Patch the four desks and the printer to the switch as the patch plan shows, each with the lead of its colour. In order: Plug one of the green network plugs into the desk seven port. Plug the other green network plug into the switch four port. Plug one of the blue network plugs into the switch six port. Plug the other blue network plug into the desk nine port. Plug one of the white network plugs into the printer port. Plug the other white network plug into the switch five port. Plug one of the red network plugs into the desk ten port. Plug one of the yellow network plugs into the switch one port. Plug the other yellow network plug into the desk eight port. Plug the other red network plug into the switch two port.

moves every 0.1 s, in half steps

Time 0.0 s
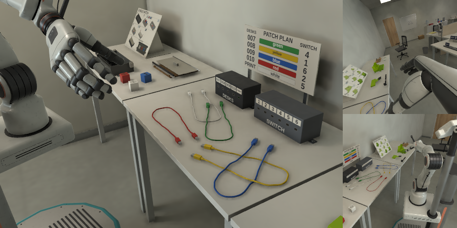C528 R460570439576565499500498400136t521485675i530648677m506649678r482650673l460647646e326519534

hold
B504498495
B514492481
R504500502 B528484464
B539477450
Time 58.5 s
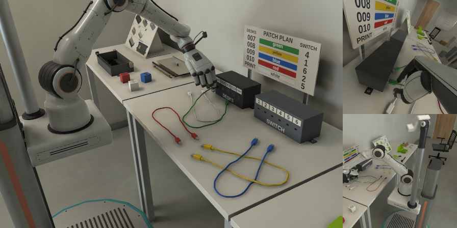C528 R538655600522597509538500408009t521545676i524588678m507562605r486557594l470555584e443540559

hold
Rt500504500i501495500
Rt500504500i501495500
Rt500504500i501495500
Rt500504500i500500499
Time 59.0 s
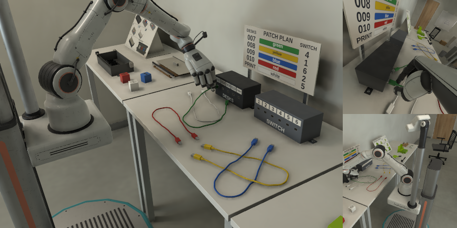C528 R538655600522597509538500408000t522552677i525581679m506562605r486557594l470555584e443540559

Rt500504500
R500498498t500504500
Rt499504500i499502500
Rt500504500i499503501
Rt500502499i499499499m501500499r500500499
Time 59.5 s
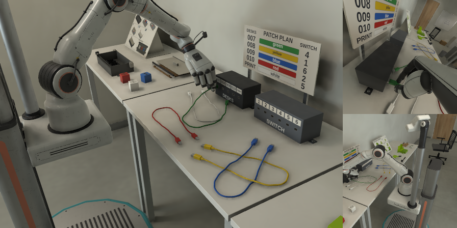C528 R538655600522597509538500408000t521557677i525584678m507562606r486557594l470555584e443540559

Rt501502499i500496499m501500495r500500496l501501497
Rl501501496
Rt501503499i500496499m501500495r500500496
Ri499497499m501500496r500500496l500500497
Rm501500496r500501496l500501497
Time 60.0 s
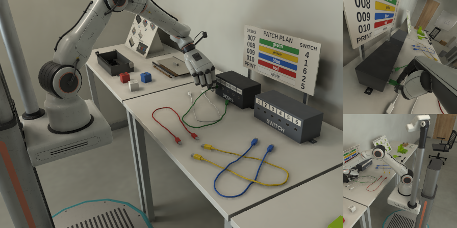C528 R538655600522597509538500408000t521556676i524582677m508563599r486557588l470556579e443540559

R502498500500502500500t500504499m501500496r500501496l500501497
R504496502500506500500t501504499m500500496l500501497
R506496504500506500500m500500497r500501497
R510496506500506500500t502505499i500496499m500500497
R512496506500506498500t502506498i500495498m500500497r500501497l500501498
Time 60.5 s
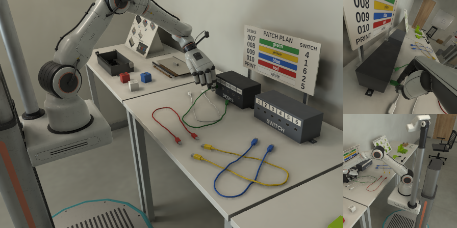C528 R539655600522597508534500406000t518557676i522583678m509563594r486559584l469558576e444543561

R512496506500506498500t504507498i501493498m500501496r499501497l500501497
R512494508t504507498i501492498
R514494508t505507498i502491497m500501497r499502498
R514494506r500502498l501501499
R514494506502498498500
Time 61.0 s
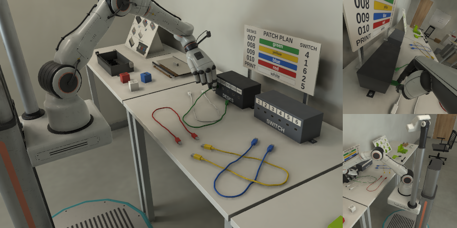C528 R540655601522597507531499405000t517559675i523584678m509564589r486561580l469559573e446545562

hold
R510496504
hold
hold
R506496502
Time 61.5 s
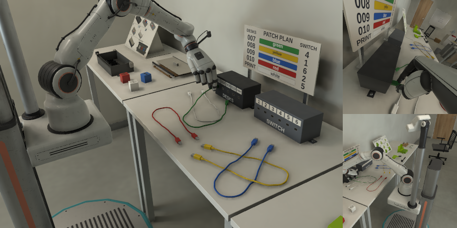C528 R540655601522597507531500405000t517559675i522584678m509564589r486561580l469560572e446545562

R502496500500500500500
R498498498
R498498498
hold
hold
R496498496
